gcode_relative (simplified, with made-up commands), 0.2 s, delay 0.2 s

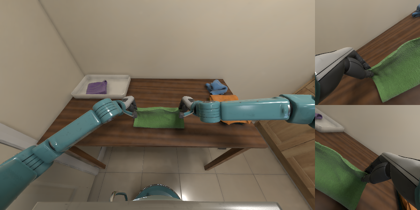R 512 -128 895, 17 20 -96, 99 0 17, 0, tips 14 38 126, 20 51 126, 3 53 127. L 515 122 895, 17 -21 -96, -98 1 -17, 0, tips 13 -37 126, 17 -51 125, 3 -50 125. Base. Head 0 49. Camera 152 0 1352, 66 0 -75, 0 -100 0

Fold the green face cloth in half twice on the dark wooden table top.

M100 (base) -2.4 0.4 0.0
